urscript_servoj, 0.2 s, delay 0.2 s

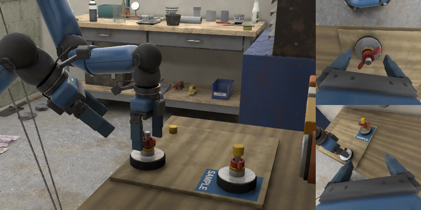R joints 28 -5 128 37 -93 140, 478 -273 1018, 63 35 -69, 44 -89 -5, 94. L joints -31 26 75 0 -101 14, 520 -50 886, 0 0 -100, 29 96 0, 94. Torso joints 728. Camera 781 -1082 1331, -21 93 -31, 98 22 0
servoj([0.4843, -0.0834, 2.2426, 0.6482, -1.6292, 2.4371]) # right
rq_move(0) # right
servoj([-0.5431, 0.4613, 1.3044, -0.0013, -1.7644, 0.2500]) # left
rq_move(0) # left
set_torso([0.728])

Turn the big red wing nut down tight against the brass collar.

servoj([-0.5432, 0.4640, 1.3006, -0.0018, -1.7659, 1.2136]) # left
